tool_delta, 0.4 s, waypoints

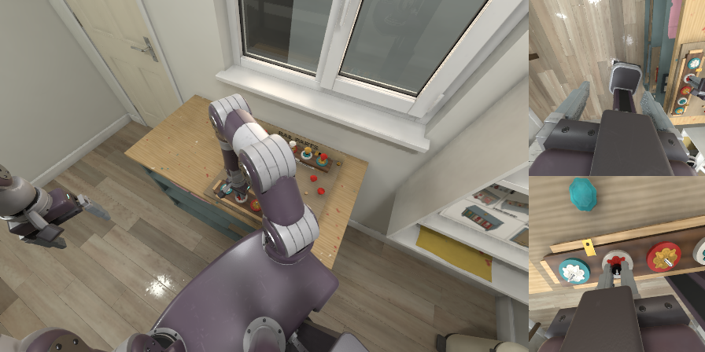R -108 813 418, -1 100 0, 87 1 -49, 17. L -451 486 157, 0 100 0, 73 0 68, 94. Base. Head -43 57. Camera 880, 0 84 54, 100 0 0

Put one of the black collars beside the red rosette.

R499500501499500500515 L500500500
